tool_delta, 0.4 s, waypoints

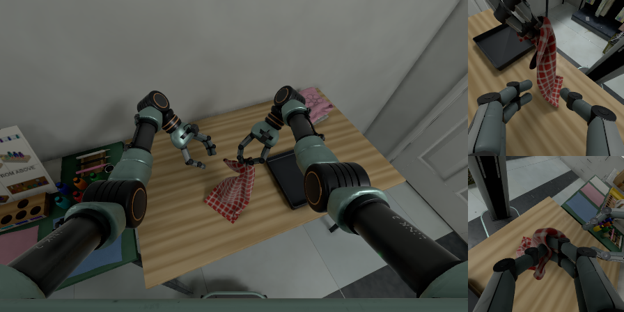R 35 605 407, -55 69 -46, -82 -37 43, 0, tips 0 -7 143, 12 7 145, -12 7 145. L -94 621 433, 61 74 -28, -42 0 -91, 43, tips 0 31 146, 12 -29 147, -12 -30 147. Base. Head 0 54. Camera 1671, 0 81 58, 100 0 0

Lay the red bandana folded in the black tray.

R500500499t500507496i500494498m500495497 L535476525500508500499t500499500i500501500m500501500 B500500500 E500500
